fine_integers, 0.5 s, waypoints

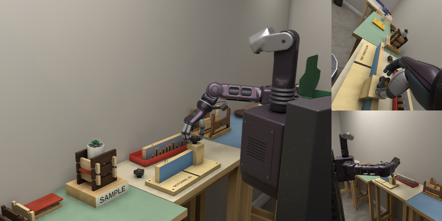R 498 -47 124, 0 0 -100, 5 100 0, 42, tips 15 11 104, 20 65 105, 6 66 106, -8 33 55, -18 33 50. Base. Camera -636 801 641, 81 -51 -28, -53 -85 1
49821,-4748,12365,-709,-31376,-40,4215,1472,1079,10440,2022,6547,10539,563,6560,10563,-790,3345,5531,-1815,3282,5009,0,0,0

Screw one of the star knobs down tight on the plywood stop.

50422,-5673,12449,-1889,-31354,-53,1022,1568,4720,9340,1839,4714,10127,451,4688,9967,-787,3345,5180,-1709,3283,4765,23,6,0
